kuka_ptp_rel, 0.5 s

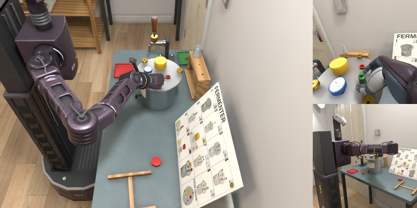R joints 91 60 -99 128 -131 36 -75, 471 -55 948, 0 71 -71, 100 -1 0, 20, tips 13 17 104, 13 62 106, 5 37 60, -9 34 53, -18 33 48. Torso joints 588. Base. Camera 453 -858 1722, 2 65 -76, 100 -2 1

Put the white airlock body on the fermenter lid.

PTP_REL {A1 5.31, A2 1.93, A3 0.34, A4 0.30, A5 9.00, A6 0.87, A7 -5.21}
GRIP(19.8)
SET_middle({middle_x 0.0, middle_y -0.5, middle_z 1.0})
SET_ring({ring_x 0.1, ring_y 0.1, ring_z 1.0})
SET_little({little_x -0.2, little_y -1.0, little_z 0.8})
